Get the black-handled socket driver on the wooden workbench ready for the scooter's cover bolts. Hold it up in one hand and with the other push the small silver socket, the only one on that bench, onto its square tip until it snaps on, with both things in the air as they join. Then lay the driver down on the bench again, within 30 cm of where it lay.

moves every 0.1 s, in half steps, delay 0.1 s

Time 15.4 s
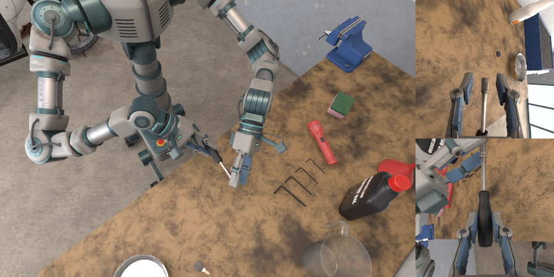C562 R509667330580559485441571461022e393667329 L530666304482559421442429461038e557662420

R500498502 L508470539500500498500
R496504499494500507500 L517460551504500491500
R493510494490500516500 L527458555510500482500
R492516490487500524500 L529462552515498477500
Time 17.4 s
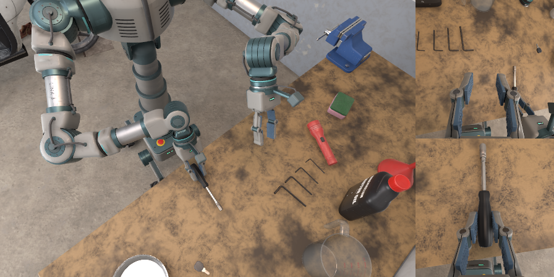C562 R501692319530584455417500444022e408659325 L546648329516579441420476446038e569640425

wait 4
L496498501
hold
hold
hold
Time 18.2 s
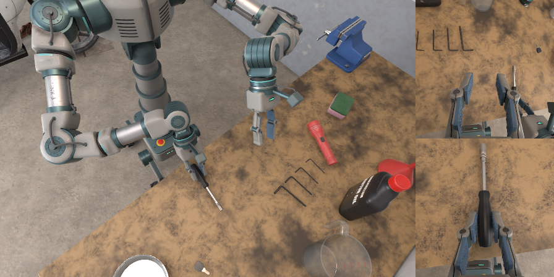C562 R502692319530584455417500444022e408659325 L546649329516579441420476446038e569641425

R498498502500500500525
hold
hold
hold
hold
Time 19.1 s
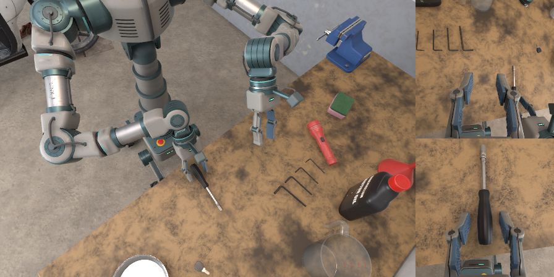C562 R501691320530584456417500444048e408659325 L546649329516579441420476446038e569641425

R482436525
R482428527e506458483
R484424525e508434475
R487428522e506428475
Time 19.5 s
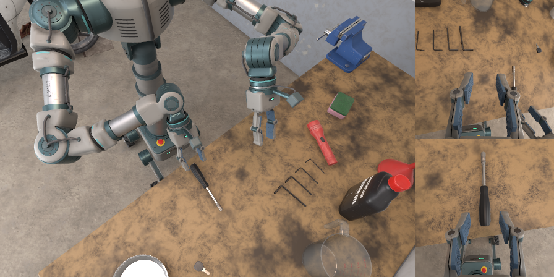C562 R497675325530584455417500444048e409650321 L546648329516579441420476446038e569640425

R488444518e504444482
R491462512
hold
hold
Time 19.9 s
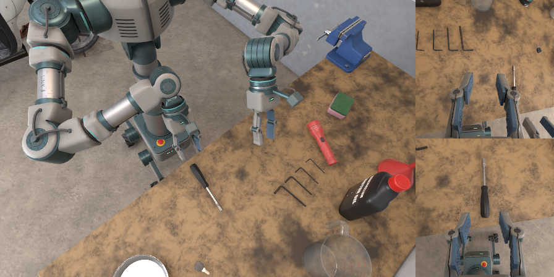C562 R495667328530584455417500444048e409642319 L546648329516579441420476446038e569641425

hold
hold
R498496502
hold
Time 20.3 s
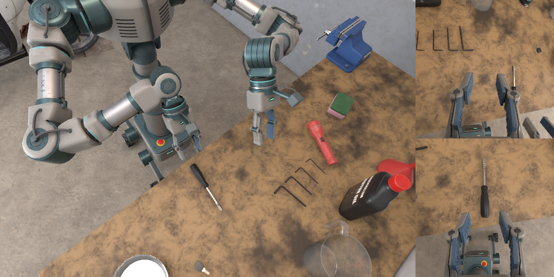C562 R495668328530584456417500444048e410642319 L546649329516579441420476446038e569641425

hold
hold
hold
hold
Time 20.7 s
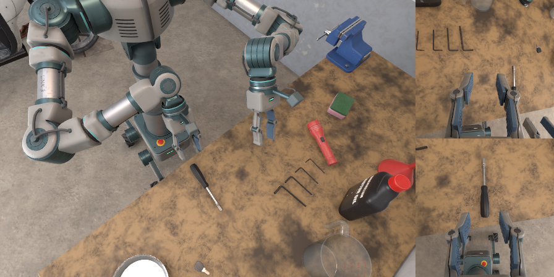C562 R495667328530584456417500444048e410642319 L546648329516579441420476446038e569641425

done
